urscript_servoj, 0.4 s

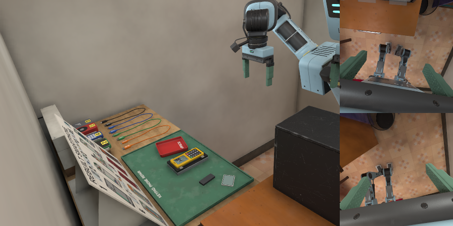R joints 20 135 42 109 137 -91 42, 416 -281 1057, 0 0 -100, 0 -100 0, 110. L joints 161 19 -76 100 -51 106 -88, 363 40 1093, 0 0 -100, 0 -100 0, 110. Torso joints 265. Base. Camera 1054 445 1427, -31 -84 -45, -90 42 -15
servoj([0.3546, 2.3637, 0.7248, 1.8957, 2.3899, -1.5890, 0.7363]) # right
rq_move(0) # right
servoj([2.8130, 0.3231, -1.3213, 1.7392, -0.8863, 1.8544, -1.5445]) # left
rq_move(0) # left
set_torso([0.265])
set_base([0.000, 0.000, 0.0000])

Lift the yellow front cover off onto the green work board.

servoj([0.3542, 2.3626, 0.7243, 1.8955, 2.3894, -1.5887, 0.7355]) # right
servoj([2.8130, 0.3216, -1.3220, 1.7375, -0.8866, 1.8551, -1.5449]) # left
set_base([0.007, -0.056, 0.1629])
